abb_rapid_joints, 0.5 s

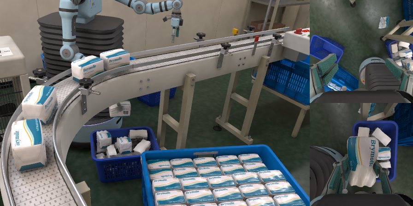R joints -6 10 83 17 -63 -28, 316 -246 427, 24 10 -97, 41 -91 0, 57. L joints 64 0 43 0 -106 0, 552 212 725, 0 0 -100, 0 -100 0, 120. Torso joints 152. Camera 750 -1634 1304, -14 85 -50, 98 19 7
T_ROB_R: MoveAbsJ [-6.5,9.6,83.1,16.8,-63.2,-28.1], vmax, fine, tool0;
T_ROB_R: g_MoveTo 56.9;
T_ROB_L: MoveAbsJ [63.5,0.0,42.9,0.0,-106.4,0.0], vmax, fine, tool0;
T_ROB_L: g_MoveTo 120.0;
Set_torso [152.3];

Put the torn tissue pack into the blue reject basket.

T_ROB_R: MoveAbsJ [-6.8,9.8,84.6,16.9,-64.2,-27.7], vmax, fine, tool0;
T_ROB_R: g_MoveTo 55.8;
T_ROB_L: MoveAbsJ [63.8,0.0,43.3,0.0,-107.2,0.1], vmax, fine, tool0;
Set_torso [100.6];
